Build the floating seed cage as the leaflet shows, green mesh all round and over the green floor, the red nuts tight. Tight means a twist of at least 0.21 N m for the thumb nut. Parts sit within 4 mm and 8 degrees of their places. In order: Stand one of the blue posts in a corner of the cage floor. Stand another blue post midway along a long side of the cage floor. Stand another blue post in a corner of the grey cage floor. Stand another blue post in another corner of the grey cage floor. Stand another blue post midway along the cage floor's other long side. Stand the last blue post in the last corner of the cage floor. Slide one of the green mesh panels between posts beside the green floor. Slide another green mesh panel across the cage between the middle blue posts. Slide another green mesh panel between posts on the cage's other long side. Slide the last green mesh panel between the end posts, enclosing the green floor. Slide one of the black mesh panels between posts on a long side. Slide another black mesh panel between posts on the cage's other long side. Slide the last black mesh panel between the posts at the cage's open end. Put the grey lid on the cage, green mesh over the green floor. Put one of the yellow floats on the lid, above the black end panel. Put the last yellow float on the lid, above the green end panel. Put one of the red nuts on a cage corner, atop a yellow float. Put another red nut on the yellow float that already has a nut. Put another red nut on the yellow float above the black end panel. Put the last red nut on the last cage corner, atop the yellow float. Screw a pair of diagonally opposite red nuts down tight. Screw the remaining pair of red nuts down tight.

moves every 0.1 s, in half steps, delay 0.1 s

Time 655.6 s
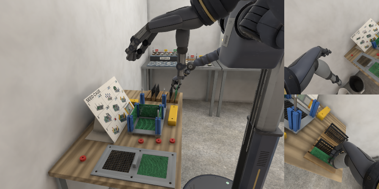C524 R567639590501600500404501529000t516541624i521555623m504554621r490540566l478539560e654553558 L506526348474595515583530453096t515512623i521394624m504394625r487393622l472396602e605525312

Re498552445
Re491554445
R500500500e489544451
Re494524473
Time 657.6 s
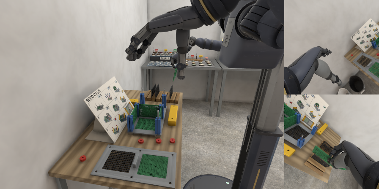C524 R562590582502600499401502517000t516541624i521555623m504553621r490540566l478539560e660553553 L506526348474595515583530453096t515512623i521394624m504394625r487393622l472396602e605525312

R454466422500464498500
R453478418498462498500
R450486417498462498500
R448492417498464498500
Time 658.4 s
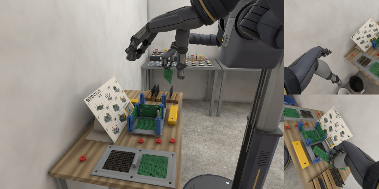C524 R541583546506600500408506462000t516541624i521555623m504553621r490540566l478539560e639541572 L506526348474595515583530453096t515512623i521394624m504394625r487393622l472396602e606525312

R448500417498464498500e408544494
R448500415498462500500e403560479
R449500413500462500500
R450500415500464498500
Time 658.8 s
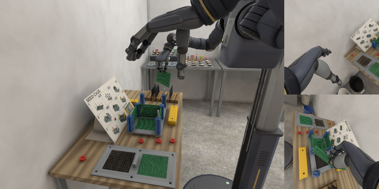C524 R530583528507600502422507438000t516541624i521555623m504553621r490540566l478539560e619548572 L506526348474595515583530453096t515512623i521394624m504394625r487393622l472396602e606525312

R450498415500464498500
R450498415500464498500
R450498415500464500500
R452500416500464500500
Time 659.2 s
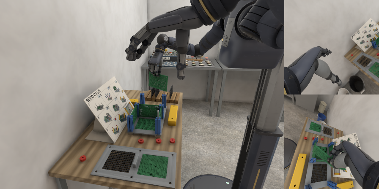C524 R519583509509600504442508419000t516541624i521555623m504553621r490540566l478539560e596557564 L506526348474595515583530453096t515512623i521394624m504394625r487393622l472396602e605525312

R452500416502464498500
R452498416502464498500
R450498415500464500500
R449500413500466500500
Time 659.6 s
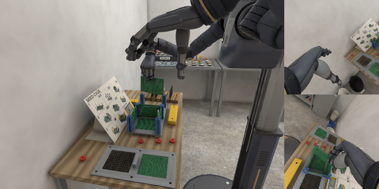C524 R509583491509599508467510406000t516541624i521555623m504553621r490540566l478539560e575559551 L506526348474595515583530453096t515512623i521394624m504394625r487393622l472396602e605525312

R449502411502468500500
R455514420502476500500
R463528435500486500500
R479550460498494500500
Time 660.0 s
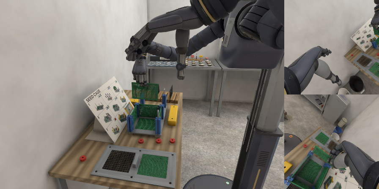C524 R498585473508599511488511401000t516541624i521555623m504553621r490540566l478539560e558556535 L506526348474595515583530453096t515512623i521394624m504394625r487393622l472396602e605525312

R490568484498498502500
R500582498
R500582502
R500562500
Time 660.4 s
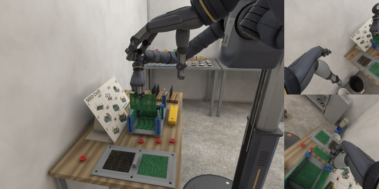C524 R496601469507599510490511401000t516541624i521555623m504553620r490540566l478539560e558559528 L506526348474595515583530453096t515512623i521394624m504394625r487393622l472396602e605525312

R500538500
R500518500
hold
hold
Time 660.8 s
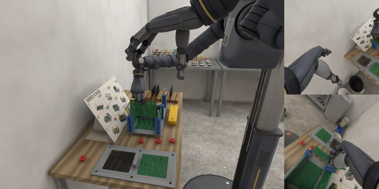C524 R496608469507599510490511401000t516541624i521555623m504553620r490540566l478539560e560562527 L506526348474595515583530453096t515512623i521394624m504394625r487393622l472396602e605525312

hold
hold
hold
R500510500507498496500
R502518500513496495500
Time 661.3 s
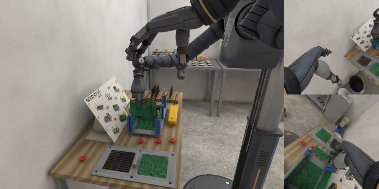C524 R496608469507599510490511401000t516541624i521555623m504553620r490540566l478539560e560562527 L506526348474595515583530453096t515512623i521394624m504394625r487393622l472396602e605525312

R502512498510496498500
hold
hold
R500498502
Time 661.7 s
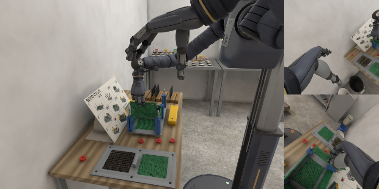C524 R496611469509598517492517402000t516541624i521555623m504553620r490540566l478539560e558561525 L506526348474595515583530453096t515512623i521394624m504394625r487393622l472396602e605525312

hold
hold
hold
R500502500
R500504500
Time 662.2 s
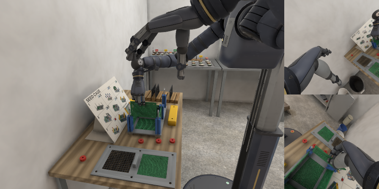C524 R496611469508598516492517402000t516541624i521555623m504553620r490540566l478539560e558561525 L506526348474595515583530453096t515512623i521394624m504394625r487393622l472396602e605525312

R500506500
R500508500
R500508500
R500508500
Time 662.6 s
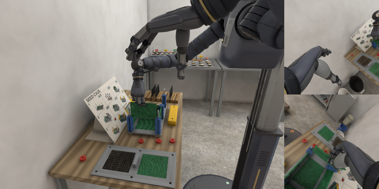C524 R496612469508598516492517402000t517541624i521555623m504553620r490540566l478539560e558562525 L506526348474595515583530453096t515512623i521394624m504394625r487393622l472396602e605525312

hold
hold
hold
hold
R500514502
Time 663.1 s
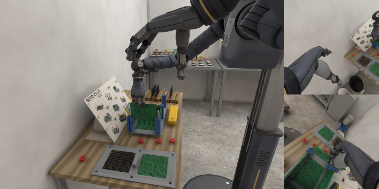C524 R496613469508598516492517402000t517541624i521555623m504553620r490540566l478539560e558562524 L506526348474595515583530453096t515512623i521394624m504394625r487393622l472396602e605525312

R500530502
R502540500
R502542500
R502542500
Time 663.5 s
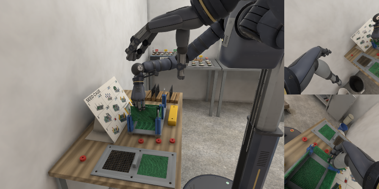C524 R496620469509598516492517402000t517541624i521555623m504553620r490540566l478539560e559563523 L506526348474595515583530453096t515512623i521394624m504394625r487393622l472396602e605525312

R500542500500500502500
R500544500
R500542500
R500538500
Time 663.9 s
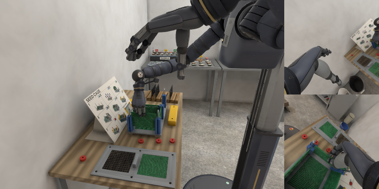C524 R496629469508598517492517402000t517541624i521555623m504553620r490540566l478539560e560565520 L506526348474595515583530453096t515512623i521394624m504394625r487393622l472396602e605525312

R500534500
R500526500
R502514500500500502500
R502506500
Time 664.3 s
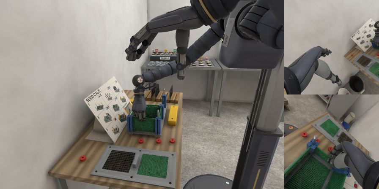C524 R496636469508598517492517402000t517541624i521555623m504553620r490540566l478539560e560566517 L506526348474595515583530453096t515512623i521394624m504394625r487393622l472396602e605525312

R500502502
hold
hold
hold
Rt501508497i500496498m500497498
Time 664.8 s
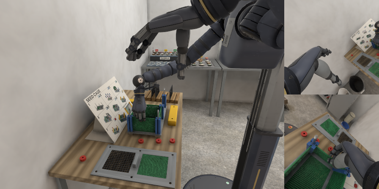C524 R496636469507598517492517402000t517541624i521555623m504553620r490540566l478539560e560566517 L506526348474595515583530453096t515512623i521394624m504394625r487393622l472396602e605525312

R500500502t499500500i500499500m500499500
R500498502t500498500i500501500m500502500
R500494500i500501500
R500482500i500501500
R500466502
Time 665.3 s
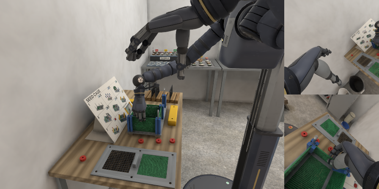C524 R496635469508598517492518402003t516538624i521557623m503555620r490540566l478539560e560566517 L506526348474595515583530453096t515512623i521394624m504394625r487393622l472396602e605525312

R502452516500504500500m500498500
R506444534500508500500t500496500i500501500m501499501
R510454561498516500500t499495500i502502501m501503503
R516470587498524500500i502502502m502505504
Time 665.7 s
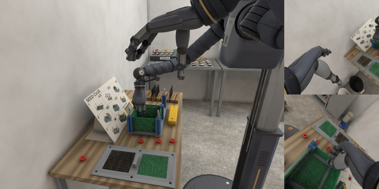C524 R497625474507598516487517402004t516536624i521558623m504554621r490540566l478539560e562566524 L506526347474595515583530453096t515512623i521394624m504394625r487393622l472396602e605525312

R518486596498530500500t499497501i502502502m502505503
R515496593498534500500i501502501m501504502
R514502589498536500500
R514502589498538502500
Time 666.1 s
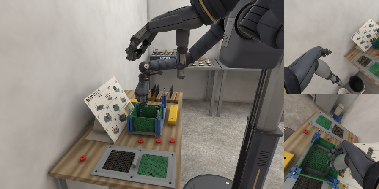C524 R500622495510599513465516408013t515532625i523561625m506560625r490540566l478539560e572567539 L506526348474595515583530453096t515512623i521394624m504394625r487393622l472396602e605525312

R516500589498538502500
R516500589500536502500
R516500589500536502500
R514500589498536502500
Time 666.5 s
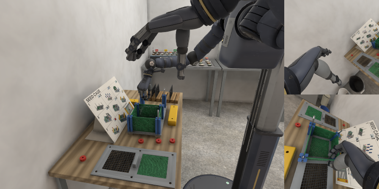C524 R504622514512599509440514421014t515532625i523561625m506561625r490540566l478539560e585566549 L506526348474595515583530453096t515512623i521394624m504394625r487393622l472396602e605525312

R514500589498536502500
R516500589500536502500
R516500589500536502500
R516500589500536502500
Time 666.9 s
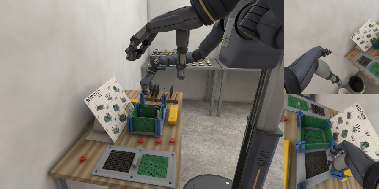C524 R507622533512599505420512441014t515532625i523561625m506561625r490540566l478539560e596564557 L506526348474595515583530453096t515512623i521394624m504394625r487393622l472396602e605525312

R516500589500538502500
R516500589501538504500
R514502589501536504500
R514502589500536502500
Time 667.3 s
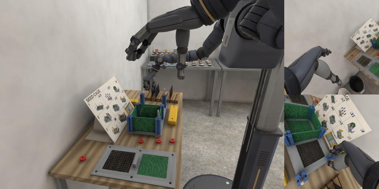C524 R510622553510599501406510466014t515532625i523561625m506561625r490540566l478539560e604561562 L506526348474595515583530453096t515512623i521394624m504394625r487393622l472396602e605525312

R516500589500536502500
R516500587502536502500
R516502589502538502500
R516504589503538503500
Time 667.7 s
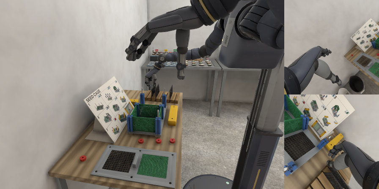C524 R513622572509600499401509493014t515532625i523561625m506561625r490540566l478539560e610559565 L506526348474595515583530453096t515512623i521394624m504394625r487393622l472396602e605525312

R516506591503536503500
R516510591502534502500
R515518593502530502500
R515526591502524502500
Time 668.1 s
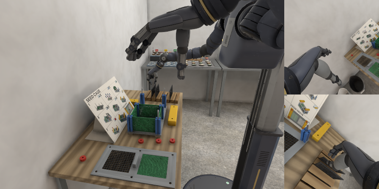C524 R517624592507600498402507520014t515532625i523561625m506561625r490540566l478539560e612558566 L506526348474595515583530453096t515512623i521394624m504394625r487393622l472396602e605525312

R511536567502514500500
R507536539500506500500
R504524516
hold
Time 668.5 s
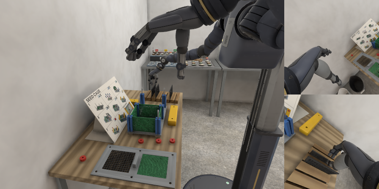C524 R519631605506600497405507530014t515532625i523561625m506561625r490540566l478539560e607558565 L506526348474595515583530453096t515512623i521394624m504394625r487393622l472396602e605525312

hold
R500498500502500500500
hold
R500500500
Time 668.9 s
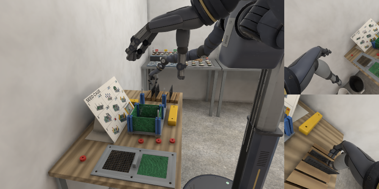C524 R519631605506600498405507530014t515532625i523561625m506561625r490540566l478539560e606559565 L506526348474595515583530453096t515512623i521394624m504394625r487393622l472396602e605525312

hold
hold
R498516502500500502500
R497530503
R496536501501500504500
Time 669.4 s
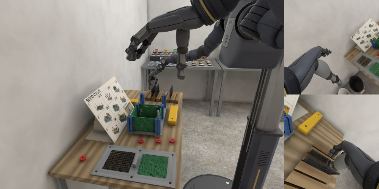C524 R519634606506600498405506530014t515532625i523561625m506561625r490540566l478539560e606559564 L506526348474595515583530453096t515512623i521394624m504394625r487393622l472396602e605525312

R496530501
R500518500
R502506500
hold
